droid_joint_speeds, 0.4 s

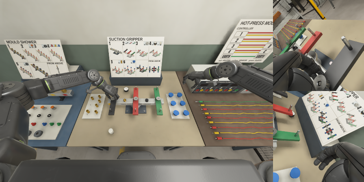R joints 75 76 -81 103 97 -50 -18, 509 -327 221, 0 0 -100, 77 64 0, 40, tips 13 13 105, 20 65 106, 5 65 105, -9 34 55, -18 33 50. L joints 79 48 -101 90 120 -57 -79, 473 163 117, 1 1 -100, 26 96 2, 23, tips 15 -23 104, 20 -58 105, 5 -59 105, -8 -36 47, -18 -35 43. Torso joints 806. Base. Head 0 52. Camera 128 0 649, 61 0 -79, 0 -100 0

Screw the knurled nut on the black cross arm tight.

[0.01, 0.01, 0.00, 0.01, 0.00, -0.01, 0.01, 0.51, 0.000, 0.000, 0.000, 0.000, 0.000, 0.000, 0.000, 0.000, 0.000, 0.000, 0.000, 0.000, 0.000, 0.000, 0.000, 0.32, 0.37, -0.50, 0.71, -0.67, 1.23, 1.94, 0.65, 0.007, 0.026, 0.006, 0.000, -0.018, 0.003, 0.000, -0.015, 0.002, 0.003, 0.004, 0.003, 0.000, 0.000, 0.000, -0.003, 0.000, 0.000, 0.000, 0.00, 0.00]
